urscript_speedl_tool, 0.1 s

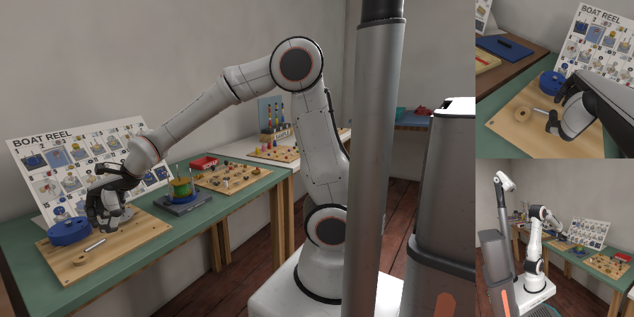R -425 387 639, -23 94 -24, -82 -6 56, 9, tips 24 45 155, 25 88 156, 9 62 105, -14 57 94, -30 56 85. Base. Camera 426, -2 30 95, 100 8 0

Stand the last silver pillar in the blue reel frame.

speedl(in_tool([-0.004, -0.009, 0.030, 0.03, 0.25, -0.03]), a=5)
rq_move(238)
set_thumb([0.000, 0.000, 0.000])
set_index([0.000, 0.000, 0.000])
set_middle([0.000, 0.000, 0.000])
set_ring([0.000, 0.000, 0.000])
set_little([0.000, 0.000, 0.000])
set_base([0.000, 0.000, 0.00])
